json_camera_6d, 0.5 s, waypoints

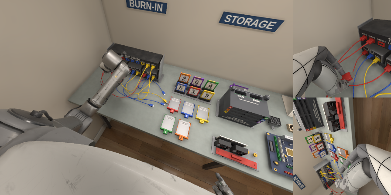R 275 306 453, -43 -87 23, 22 14 96, 9, tips 16 33 135, 16 68 135, 7 47 80, -11 44 71. L -226 -168 818, 12 39 91, 83 47 -31, 5, tips 16 -36 134, 17 -65 135, 7 -49 67, -11 -46 60. Base. Head 22 55. Camera 746, 0 -57 -82
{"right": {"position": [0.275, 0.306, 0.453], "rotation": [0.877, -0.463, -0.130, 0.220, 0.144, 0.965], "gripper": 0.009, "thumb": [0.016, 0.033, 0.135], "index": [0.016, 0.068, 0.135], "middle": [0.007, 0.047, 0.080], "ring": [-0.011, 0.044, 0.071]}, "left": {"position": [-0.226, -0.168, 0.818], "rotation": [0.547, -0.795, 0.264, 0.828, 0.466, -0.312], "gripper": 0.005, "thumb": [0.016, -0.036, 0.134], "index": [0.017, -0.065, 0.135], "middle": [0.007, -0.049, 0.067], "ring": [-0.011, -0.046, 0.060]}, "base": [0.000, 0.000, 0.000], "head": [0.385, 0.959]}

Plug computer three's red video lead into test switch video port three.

{"right": {"position": [0.276, 0.306, 0.454], "rotation": [0.876, -0.463, -0.130, 0.220, 0.144, 0.965], "gripper": 0.009, "thumb": [0.015, 0.032, 0.134], "index": [0.016, 0.068, 0.135], "middle": [0.007, 0.047, 0.080], "ring": [-0.011, 0.044, 0.071]}, "left": {"position": [-0.223, -0.232, 0.874], "rotation": [0.399, -0.831, 0.388, 0.916, 0.343, -0.207], "gripper": 0.000, "thumb": [0.021, -0.072, 0.117], "index": [0.024, -0.030, 0.116], "middle": [0.007, -0.049, 0.067], "ring": [-0.011, -0.046, 0.060]}, "base": [0.000, 0.000, 0.000], "head": [0.384, 0.959]}
